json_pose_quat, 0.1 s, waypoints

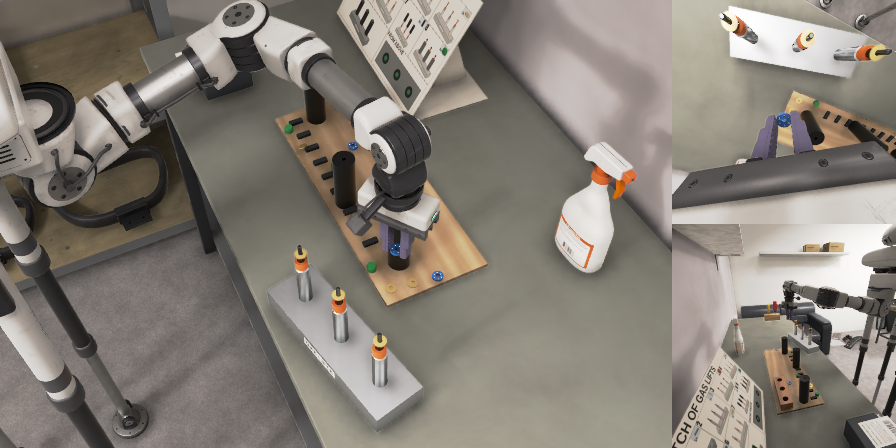R 676 -300 227, 0 1 -100, -57 82 1, 19. Base. Camera 318 -953 1209, 23 58 -78, 91 -42 -4
{"arm": {"position": [0.676, -0.300, 0.227], "rotation": [0.001, -0.298, 0.954, 0.005], "gripper": 0.019}, "base": [0.000, 0.000, 0.000]}

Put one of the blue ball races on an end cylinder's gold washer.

{"arm": {"position": [0.630, -0.360, 0.246], "rotation": [-0.001, -0.299, 0.954, 0.002], "gripper": 0.015}, "base": [-0.001, 0.000, 0.000]}
